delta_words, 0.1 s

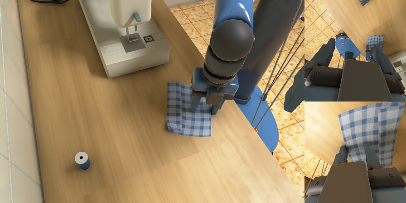R 150 520 346, -2 100 0, -100 -2 9, 44. L 222 227 146, 0 100 0, -92 0 40, 94. Camera 535, 2 82 57, 100 -3 0

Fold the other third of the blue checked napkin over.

R left 7 up 6 away 1 tipaway 0 close 22 L right 0
